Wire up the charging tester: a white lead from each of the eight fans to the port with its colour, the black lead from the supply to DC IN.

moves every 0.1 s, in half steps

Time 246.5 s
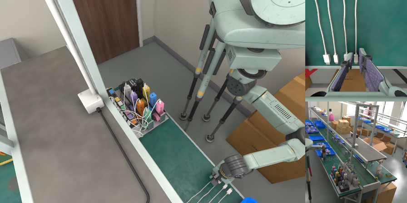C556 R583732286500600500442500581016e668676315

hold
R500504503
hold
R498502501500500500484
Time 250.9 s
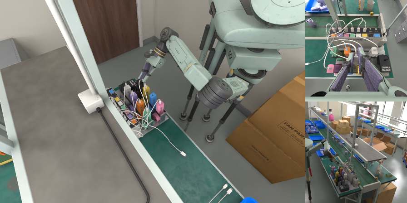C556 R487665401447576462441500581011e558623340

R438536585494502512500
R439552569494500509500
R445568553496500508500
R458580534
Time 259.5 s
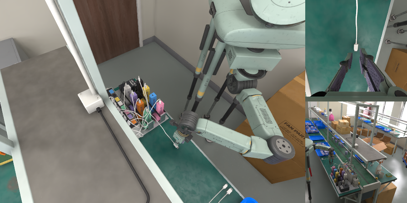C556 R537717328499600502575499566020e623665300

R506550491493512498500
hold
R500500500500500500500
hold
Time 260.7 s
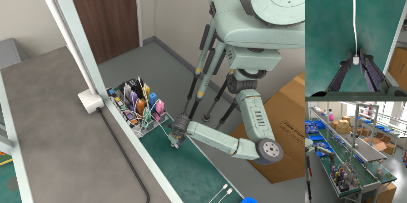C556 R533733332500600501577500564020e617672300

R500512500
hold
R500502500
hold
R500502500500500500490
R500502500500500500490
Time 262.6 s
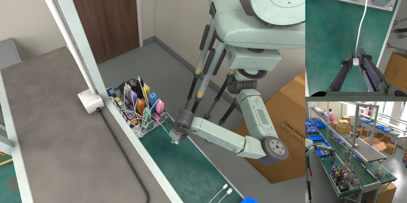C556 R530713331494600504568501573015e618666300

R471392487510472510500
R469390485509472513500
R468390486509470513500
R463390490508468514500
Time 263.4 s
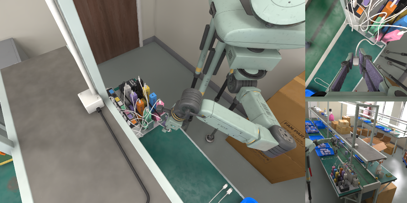C556 R514670329473596509532500595015e611646302

R421448551505468516500
R416468561502470516500
R416484569500470517500
R416496574500470517500
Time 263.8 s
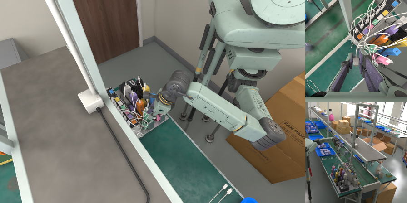C556 R497662341461592504510500599015e598639306

R415502580501470519500
R416506579500470517500
R416506579499470518500e419482542
R415506577497470517500e404504545
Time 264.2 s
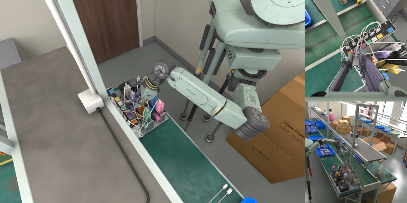C556 R479663357451587494488500599015e583633314

R415508577497470517500e403506554
R414510575495470516500e400512563
R413512574495470516500e399516572
R410518566495470516500e405514580
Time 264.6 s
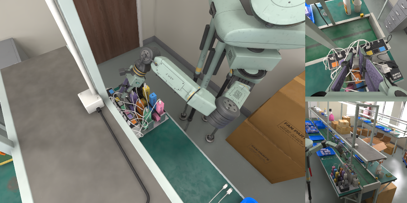C556 R462664373445581481467500594015e562635327

R406524551492470516500
R403532536492472516500
R401542520491474514500
R406554504494478512500
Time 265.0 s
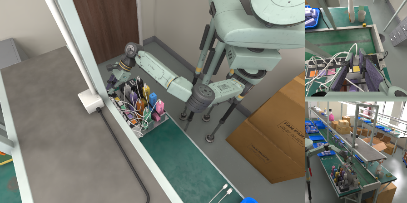C556 R442670381443574465449500586015e546637346

R416562494494484509500
R435570488495490506500
R455572489
R477548492
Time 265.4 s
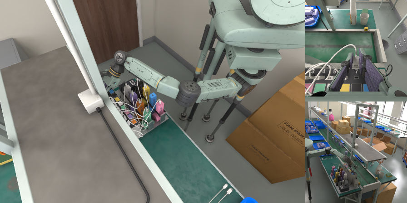C556 R428683380443571458441500581015e538645356

hold
hold
hold
R505512504
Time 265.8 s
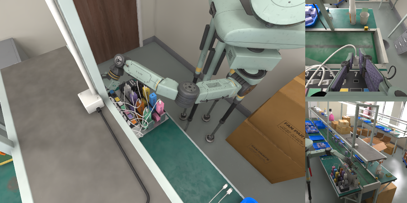C556 R427685380442570458442500581015e538647356

R510522507
R513514511
R515500511
R518492511
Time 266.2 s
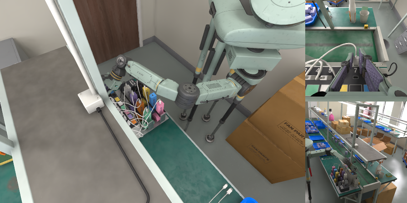C556 R429688381442570458441500581015e538647355

R521492515
R524484519
R527476520
R525480521500500497500
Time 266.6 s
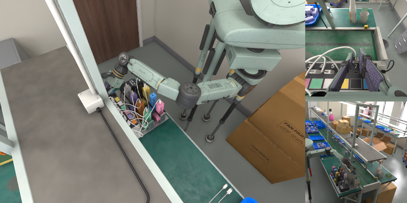C556 R432685384442570458442500581015e539645354

R526486518500500500500
R523498518
R519504513498500501500
R513504508
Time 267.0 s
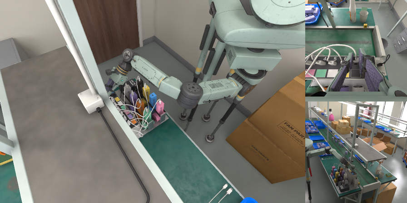C556 R437684387441569458442500581015e540644353

hold
R500500500
hold
hold
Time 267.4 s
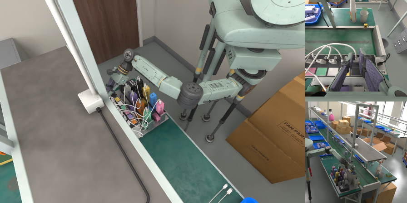C556 R438684388441569458441500581015e540644352

hold
R500504500504500499500
R501506502509500499500
R502510499
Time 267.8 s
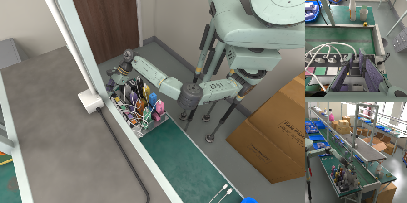C556 R438685388442571460441498581015e540644352

R500510500
R500510500
R500510500
R500510500
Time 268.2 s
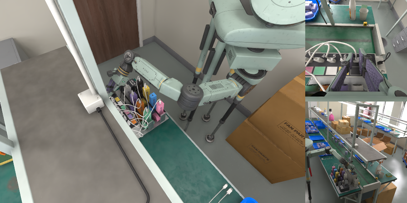C556 R438686388442571460442497581015e540645351

hold
hold
R500514500
R500520500
R500526500
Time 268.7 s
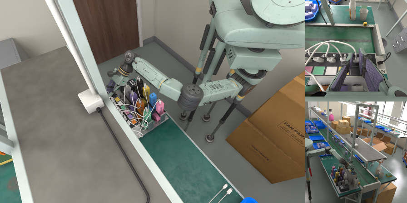C556 R438686388441570460441497581015e540645351

R498530501
R497534500502500496500
R497538500
hold
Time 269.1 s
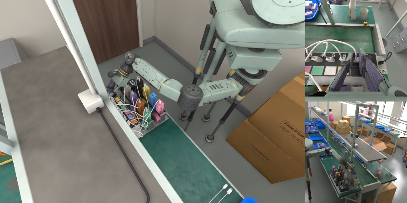C556 R438687388441570460441497581015e540646351

R500532500
hold
hold
R500516500
R500502500
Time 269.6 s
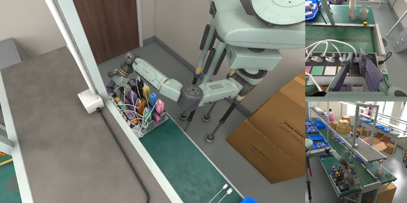C556 R438687388441570460441497581015e540646351

R500500500
hold
hold
R500502500
R500504500500500500510
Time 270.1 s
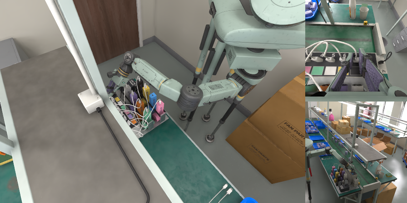C556 R438687388442571460441497581015e540646351

R499504498500500500509
hold
hold
hold
hold
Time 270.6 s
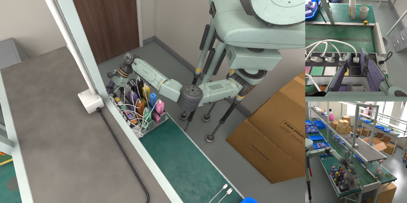C556 R438688387442571460441497581024e540646351

R511486509
R523472515
R534452520
R541444515502500496492
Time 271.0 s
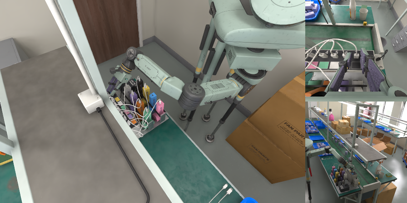C556 R443681390442571461442497581024e541643350

R551436505504500495500
R562434490504500492500
R573440471506500491500
R580452454507500490500
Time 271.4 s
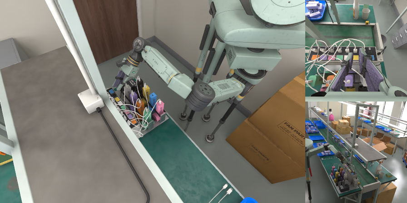C556 R456668387445575463442497581016e548635344

R588468441506500488500
R592484433506500488500
R592492430506500488500
R593498427508498487500e574510426
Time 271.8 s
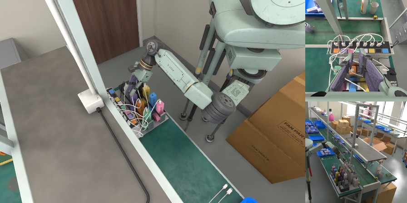C556 R475665374451581467442498581016e562633329

R593500427508498487500e577516429
R594504426508500487500e582520433
R593506427506500488500
R594508426506500488500
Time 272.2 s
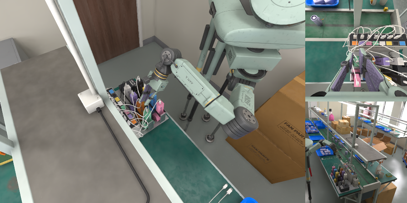C556 R494665359457586471442498581016e578636315

R593512427506500488500
R593518427508500487500e604518456
R592524425509500489500e614510463
R588528428509500489500
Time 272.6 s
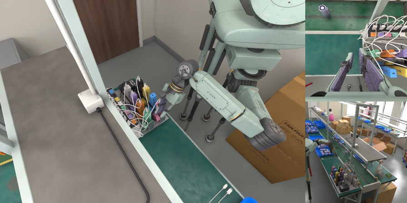C556 R513669344463590476442498582016e600640306

R588532431506500488500
R586538432506500488500e612516487
R588542431506498488500e615514495
R586540432506498488500
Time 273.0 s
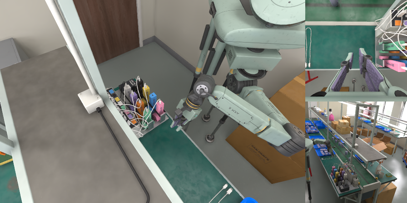C556 R532677330470593480442499581016e624644302

R585542433509500489500
R583544434509500489500
R586544432506500488500
R586544432506500488500
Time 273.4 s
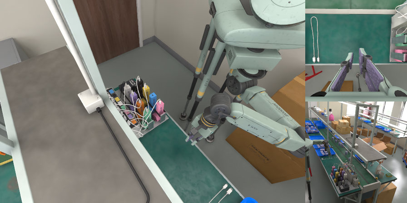C556 R549686316478596485442499581016e644654304

R585544433506500488500e591514530
R585544430506500488500e588506535
R585542433506500488500
R583542434507500490500
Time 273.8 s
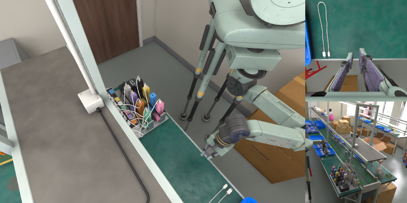C556 R567695302485598491442499582016e661659310

R583544434506500491500
R583544434505500489500
R583546434506500488500
R580552437506500488500e540492528
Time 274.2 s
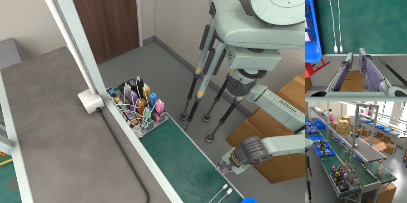C556 R584704288492600496442499582016e672664316

R572560442505500489500e532490524
R564568448505500489500
R546574461504500492500
R531572475502500493500
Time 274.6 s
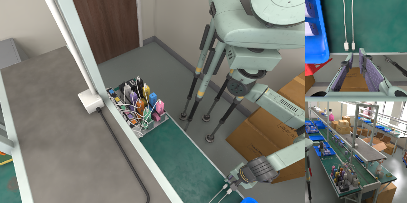C556 R596719279498600500442499582016e677666320

R516548488
hold
hold
hold
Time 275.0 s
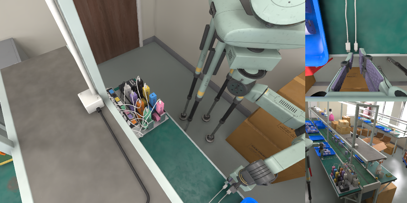C556 R597723278500600500442500582016e677668320

R500500500
hold
R494510495
R478524484500498500500
R472536478
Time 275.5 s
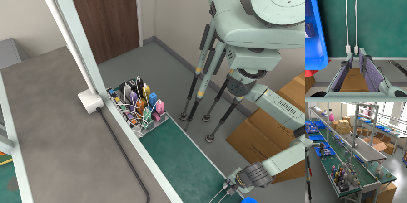C556 R594726276500600500442500581016e675669319

R475538483
R485534489
R491528494
R496522498
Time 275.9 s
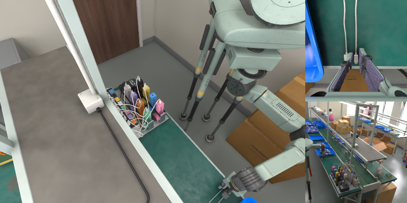C556 R592733274500600500442500581016e672672316

R498512501
R500508503
R498504504
hold
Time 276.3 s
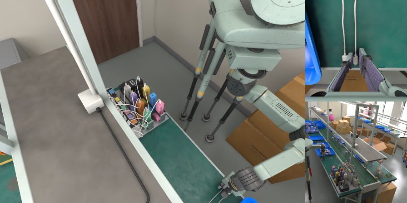C556 R591734274500600499442500581016e672673317

hold
R500502500500500500484
hold
hold
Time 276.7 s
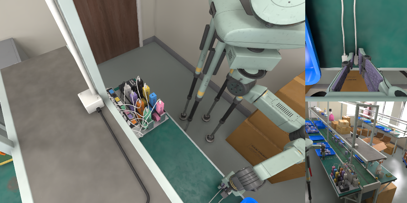C556 R591734274500600499442500581012e672673317

hold
hold
hold
hold
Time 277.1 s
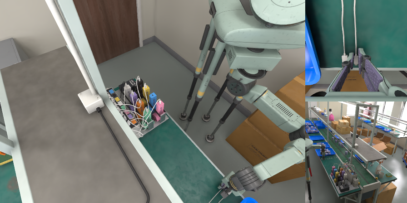C556 R591734274500600499442500581011e672673317

hold
R489458508500500503500
R477416519496500505500
R462398533493500508500
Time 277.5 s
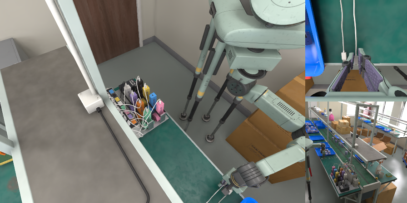C556 R588723277497600497441501581011e672669316

R450410544493500510500
R439422552494500512500e486478491
R431428558492500513500
R426430562492500513500
